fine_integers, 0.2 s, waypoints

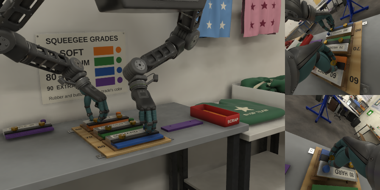R 52 -18 902, 1 0 -100, -95 32 0, 17, tips 15 31 124, 24 62 125, 6 64 125, -10 40 63. L 290 68 902, 0 0 -100, 82 58 1, 21, tips 15 -29 125, 24 -64 124, 6 -65 126, -11 -43 56. Base. Camera -773 578 1236, 80 -56 -21, -58 -82 -3
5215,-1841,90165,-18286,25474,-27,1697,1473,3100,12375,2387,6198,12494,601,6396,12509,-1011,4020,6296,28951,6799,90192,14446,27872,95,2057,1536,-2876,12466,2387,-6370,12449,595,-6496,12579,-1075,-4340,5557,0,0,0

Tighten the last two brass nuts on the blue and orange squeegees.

5139,-1750,90218,-6146,30748,57,244,1574,4015,12138,2298,5689,12341,594,5854,12316,-1011,4073,5936,28858,6844,90133,1734,31324,112,2980,1550,-2464,12465,2389,-6729,12454,594,-6872,12588,-1025,-4090,6057,0,0,-1
